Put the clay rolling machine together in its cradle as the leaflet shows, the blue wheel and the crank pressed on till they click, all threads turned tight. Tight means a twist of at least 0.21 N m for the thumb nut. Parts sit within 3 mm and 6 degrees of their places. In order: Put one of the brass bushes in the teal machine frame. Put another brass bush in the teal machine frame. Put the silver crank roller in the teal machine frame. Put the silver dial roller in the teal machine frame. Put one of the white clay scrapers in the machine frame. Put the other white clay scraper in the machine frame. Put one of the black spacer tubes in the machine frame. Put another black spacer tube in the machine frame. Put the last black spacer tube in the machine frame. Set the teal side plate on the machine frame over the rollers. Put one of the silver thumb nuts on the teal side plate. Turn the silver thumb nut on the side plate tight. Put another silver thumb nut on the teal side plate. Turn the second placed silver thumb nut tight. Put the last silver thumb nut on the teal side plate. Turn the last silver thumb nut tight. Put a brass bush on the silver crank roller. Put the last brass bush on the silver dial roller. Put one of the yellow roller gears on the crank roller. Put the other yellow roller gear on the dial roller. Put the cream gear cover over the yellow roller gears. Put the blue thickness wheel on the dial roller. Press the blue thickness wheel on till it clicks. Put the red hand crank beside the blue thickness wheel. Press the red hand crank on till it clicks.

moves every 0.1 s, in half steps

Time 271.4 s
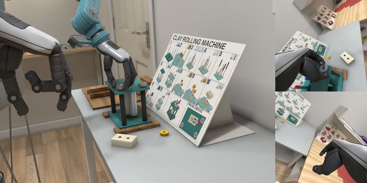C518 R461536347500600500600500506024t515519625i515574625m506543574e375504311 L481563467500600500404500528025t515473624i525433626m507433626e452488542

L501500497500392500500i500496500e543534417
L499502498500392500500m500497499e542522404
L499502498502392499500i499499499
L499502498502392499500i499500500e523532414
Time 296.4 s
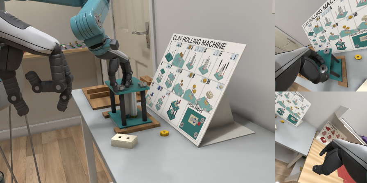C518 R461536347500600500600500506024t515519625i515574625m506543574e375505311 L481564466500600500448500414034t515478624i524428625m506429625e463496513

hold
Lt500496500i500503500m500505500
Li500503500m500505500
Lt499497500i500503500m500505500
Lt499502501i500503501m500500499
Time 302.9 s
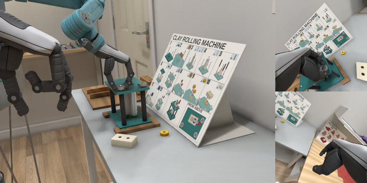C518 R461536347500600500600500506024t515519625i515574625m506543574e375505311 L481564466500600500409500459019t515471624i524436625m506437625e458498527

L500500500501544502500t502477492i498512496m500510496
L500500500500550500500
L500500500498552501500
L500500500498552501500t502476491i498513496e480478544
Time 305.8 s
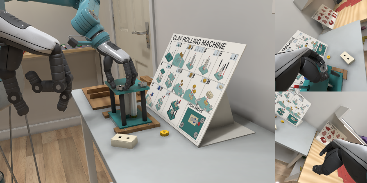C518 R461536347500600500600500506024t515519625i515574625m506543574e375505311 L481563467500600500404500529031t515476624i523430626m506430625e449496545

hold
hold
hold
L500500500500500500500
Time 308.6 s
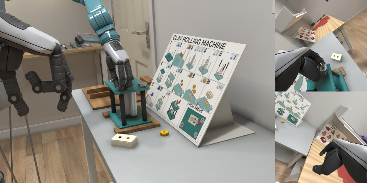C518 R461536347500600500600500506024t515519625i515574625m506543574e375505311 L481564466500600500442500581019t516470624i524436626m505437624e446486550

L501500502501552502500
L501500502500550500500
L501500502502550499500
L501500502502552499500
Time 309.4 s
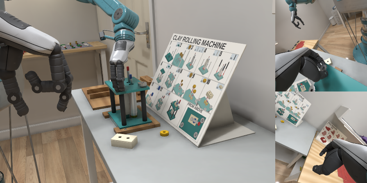C518 R461536347500600500600500506024t515519625i515574625m506543574e375505311 L481564466500600500519500598019t516470624i524436626m505437624e451488543

L501500502500552500500
L501500502500552500500
L501500502500552500500
L500500500502552499500
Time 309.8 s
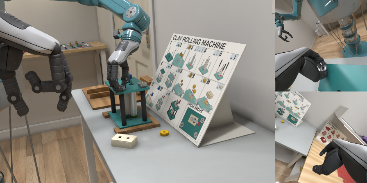C518 R461536347500600500600500506024t515519625i515574625m506543574e375505311 L481564466500600499554501584018t515470624i524436625m505437624e456491536

L500500500502552499500e521502455
L501500502500552500500
L501500502500552500500
L500500500500542500500
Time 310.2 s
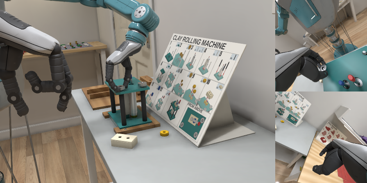C518 R461536347500600500600500506024t515519625i515574625m506543574e375505311 L481564466500600499582500557018t515470623i524436625m505437624e460492527

L500498500502522499500
hold
L501500502500502500500
hold
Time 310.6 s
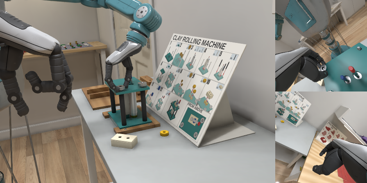C518 R461536347500600500600500506024t515519625i515574625m506543574e375505311 L481564466500600500588500548018t516470624i524436625m505437624e461492524

Lt499476491m501511496
L501498502t499485495i498510497m501507497
L501496502t500497500i500502500m500501500
L501496502500482500500t500501500i500499500m499500500
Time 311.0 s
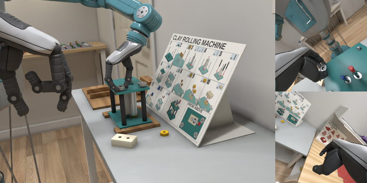C518 R461536347500600500600500506024t515519625i515574625m506543574e375505311 L481564466500600500588500548019t515470624i524436625m506436625e461492524

L501496502500442500500t500501500i500499500m499499500e483488550
L501498502500406500500t500502499i500499499m500499499
L501498502500392500500i500498499m500499499
L498498501500396500500t500505500i499495499m500495499e459476576
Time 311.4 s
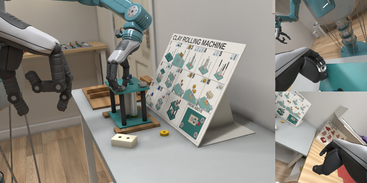C518 R461536347500600500600500506024t515519625i515574625m506543574e375505311 L481564467500600501547499588025t515473623i525433625m505433625e455490538

L500498500499410498500i499494500m501494500
L499500498497422499500i499496500e479460534
L499500498498430501500t500502501i500499501m501499501
L497498499498440501500
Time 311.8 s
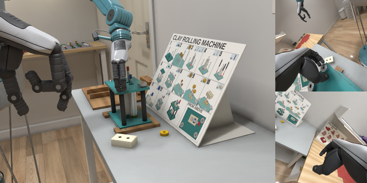C518 R461536347500600500600500506024t515519625i515574625m506543574e375504311 L481563467501600501488499599035t515477624i524427625m506427625e450481546

L496500500498448501500i500501500e493484509
L497500499499450503500e486520518
L500500500501450502500e481546522
L500500500502436499500e476568522
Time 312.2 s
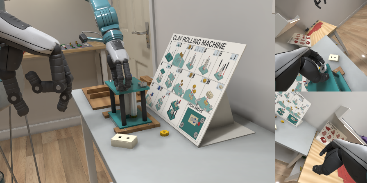C518 R461536347500600500600500506024t515519625i515574625m506543574e375505311 L480563467499600501452499588034t515478624i524428625m506428625e447484549

L500502500501420497500e480578510
L504502500499406498500
L504500499499398498500
L501500497499412498500
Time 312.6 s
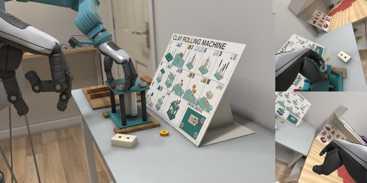C518 R461536347500600500600500506024t515519625i515574625m506543574e375504311 L481564467499600500408499539034t515478624i524428625m506428625e447498547

L501500497499454498500
hold
L501502502500498500500
hold
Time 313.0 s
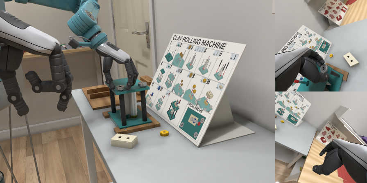C518 R461536347500600500600500506024t515519625i515574625m506543574e375504311 L481564466500600500402500519034t515478624i524428625m506428625e448501543

hold
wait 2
L498502501
hold
hold
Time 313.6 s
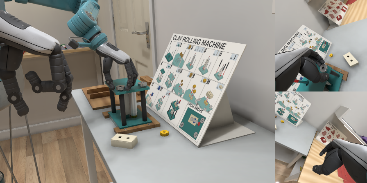C518 R461536347500600500600500506024t515519625i515574625m506543574e375504311 L481564466500600500402500519034t515478624i524428625m506428625e448501543

hold
Lt500495500i500505500m500505500
hold
Lt500495500i500505500m500505500
Lt500495500i500505500m500505500
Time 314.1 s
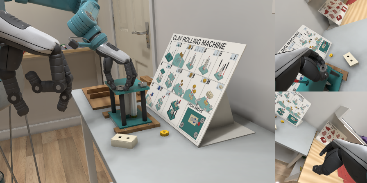C518 R461536347500600500600500506024t515519625i515574625m506543574e375504311 L481564467500600500402500519024t515473625i524433625m506434626e448501543

Lt500495500i500505500m500505500
Lt500501500i499500500m500503500
Lt501490497i499505498m500504498
Lt502479493i498510497m500509496
Lt502477492i499511496m500510495
Lt501481494i499510497m500509496
L499498498502508499500
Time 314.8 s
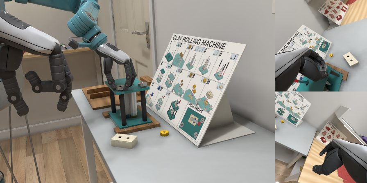C518 R461536347500600500600500506024t515519625i515574625m506543574e375504311 L481564467500600500402500519019t516470624i524435625m506437625e448501543

L499498498502520499500
L499498498500524500500t501478493i498511497m499510496
L500498500498516501500t501476491i498512496m499511495
L499498498498516501500t501473490i498514496m500512495
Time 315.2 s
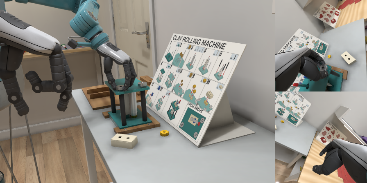C518 R461536347500600500600500506024t515519625i515574625m506543574e375504311 L481564467500600500405500532019t516470624i524435625m505437625e447500546

L499498498500532500500t501474490e493480516
L500498500500540500500
L499498498500532500500
L499498498500522500500
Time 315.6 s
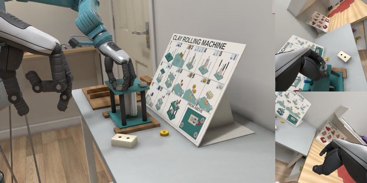C518 R461536347500600500600500506024t515519625i515574625m506543574e375504311 L481564467500600500415500552019t517470624i525435626m506437625e445496549

L499498498500518500500
L499498498500518500500
L497500497498518501500
L497500497498518501500
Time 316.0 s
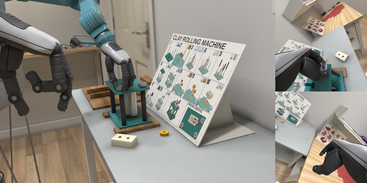C518 R461536347500600500600500506024t515519625i515574625m506543574e375504311 L481564467500600500422500563018t517470624i525435626m506438625e444495550

L496500495500518500500
L496498495500518500500
L497498497501518502500t499474490i497515495m499509496
L497500497501518502500
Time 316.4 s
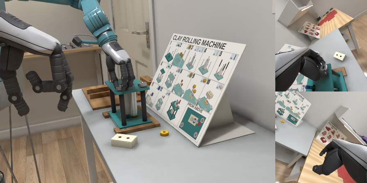C518 R461536347500600500600500506024t515519625i515574625m506543574e375504311 L481564467500600500431500572018t517470624i524434626m506439625e444493551

L494500496500518500500
L495498498500518500500
L497500497500518500500
L497500497501518502500
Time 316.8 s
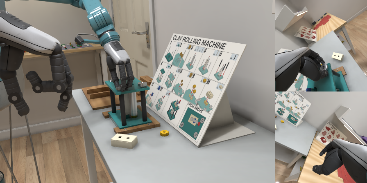C518 R461536347500600500600500506024t515519625i515574625m506543574e375504311 L481564467501600500441500581018t517470624i523434626m505439625e444492551

L495498498501518502500
L495500498500518500500t497475490i498517494m501508496
L495500498500520500500e507484495
L495500498501526502500
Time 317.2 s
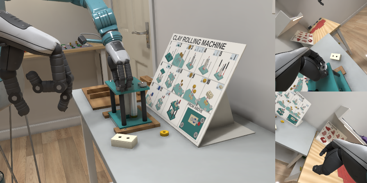C518 R461536347500600500600500506024t515519625i515574625m506543574e375504311 L481564467501600500452500587018t517469624i523434626m505439624e445489551

L497500499500494500500e498506501
Le493516505
hold
hold
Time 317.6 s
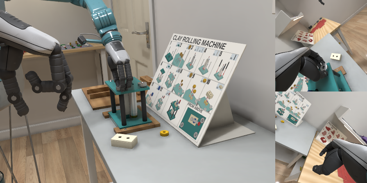C518 R461536347500600500600500506024t515519625i515574625m506543574e375505311 L481564467501600500449501586018t515469624i523434625m506439624e445490551

hold
L495496498501496502500t499485495i499510497m500505498
L494492496501488502500t500497500i500502500m500501500
L494492496499482503500t500501500i500499500m500499500
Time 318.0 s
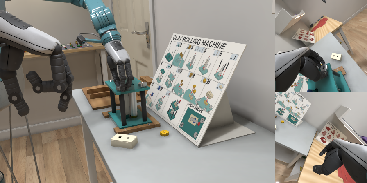C518 R461536347500600500600500506024t515519625i515574625m506543574e375505311 L481564467500600500444500583020t515471624i524433626m506437625e445490551

L494494496498480501500t500501500i500499500
L495498498495486498500t501501499i500498499m500499499
L494502500492496495500t501501500i500497500m500499499
L496502501494500496500t501505500i500495500m500494499
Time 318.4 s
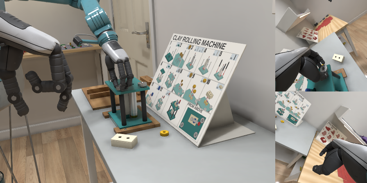C518 R461536347500600500600500506024t515519625i515574625m506543574e375504311 L481563466502600496438504578025t515473624i524431625m506435625e443492552

Lt501506500i500497500m501493500
Lt500504500i500499500m501494500
Lm500498500
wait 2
Lt500495500i500505500m500504501
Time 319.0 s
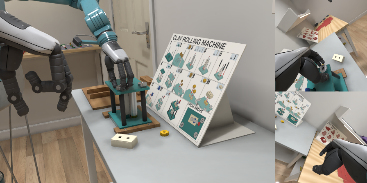C518 R461536347500600500600500506024t515519625i515574625m506543574e375504311 L480563466503600496438505578035t515478624i524429625m506428625e442493553

L500500500499498498500
Lt500495500i500505500m500504500
Lt500496500i500505500m500506500
Lt499496500i500503500
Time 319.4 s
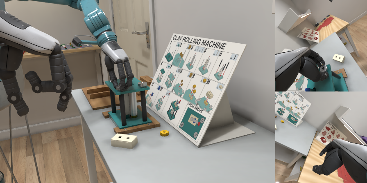C518 R461536347500600500600500506024t515519625i515574625m506543574e375505311 L481563466504600495437506578024t516473624i524434626m506433625e442493553

Lt499501500i500500499m500505500
L498502501t501489497i499507498m500505497
Lt502477492i498513496m500510495
Lt504468487i497517495m499515493
Lt503471489m499514494
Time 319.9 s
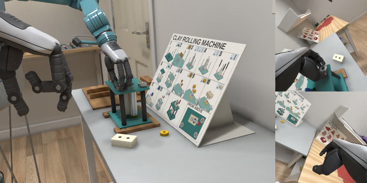C518 R461536347500600500600500506024t515519625i515574625m506543574e375505311 L480564466504600495437506578019t515470624i524436625m506435625e442493553

L501500502500502500500t503473490i498515495
L503500501500510500500t503472488m500515493
L503500501500516500500
L503500501500520500500t502470487i497516494m500516493
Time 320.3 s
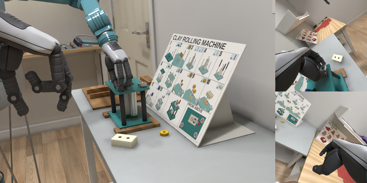C518 R461536347500600500600500506024t515519625i515574625m506543574e375505311 L480564466503600495443506582018t517469624i525436625m505435625e442492553

L501500502500522500500
L500500500500522500500i497517494
L500500500500522500500
L500500500500522500500t500477491i497514495m501511495
